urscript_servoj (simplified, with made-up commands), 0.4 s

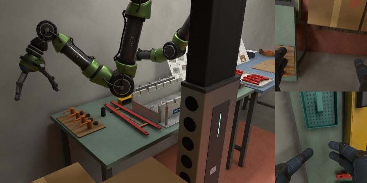R joints -9 23 59 -9 -42 -167, 664 -141 87, 0 0 -100, -100 0 0, 30, tips 0 -24 146, 12 23 147, -12 23 147. L joints 55 5 129 -22 -99 -155, 280 572 346, 0 0 -100, 0 100 0, 126, tips 0 75 145, 12 -74 147, -12 -74 147. Torso joints 772. Base. Camera -656 851 719, 71 -59 -39, -65 -76 0
right: servoj([-0.1549, 0.4071, 1.0229, -0.1521, -0.7399, -2.9114])
right: rq_move(195)
right: set_thumb([0.000, -0.024, 0.146])
right: set_index([0.012, 0.023, 0.147])
right: set_middle([-0.012, 0.023, 0.147])
left: servoj([0.9564, 0.0912, 2.2592, -0.3852, -1.7340, -2.7075])
left: rq_move(0)
left: set_thumb([0.000, 0.075, 0.145])
left: set_index([0.012, -0.074, 0.147])
left: set_middle([-0.012, -0.074, 0.147])
set_torso([0.772])
set_base([0.000, 0.000, 0.0000])

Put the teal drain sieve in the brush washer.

right: servoj([-0.1201, 0.3612, 1.0762, -0.2973, -0.7311, -2.9400])
right: set_thumb([0.000, -0.025, 0.146])
right: set_index([0.012, 0.023, 0.146])
set_base([0.000, 0.000, -0.0004])
